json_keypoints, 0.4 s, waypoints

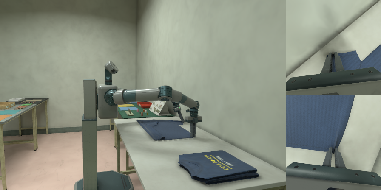R 716 -380 15, 0 0 -100, 100 0 0, 12. L 858 91 18, 35 -22 -91, -54 -84 0, 11. Base. Camera -89 -1793 520, 25 96 -11, 97 -25 1
{"right": {"points": [716.4, -380.4, 134.6, 700.6, -380.4, 14.6, 732.3, -380.4, 14.6]}, "left": {"points": [816.2, 117.0, 127.4, 849.1, 77.3, 17.9, 866.1, 103.7, 17.9]}, "base": [0.0, 0.0, 0.000]}

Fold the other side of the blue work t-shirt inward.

{"right": {"points": [709.9, -381.0, 131.3, 697.1, -380.8, 11.3, 722.1, -380.9, 11.2]}, "left": {"points": [814.9, 114.6, 125.3, 849.7, 78.0, 15.7, 862.8, 98.3, 15.8]}, "base": [-0.2, 0.0, 0.000]}
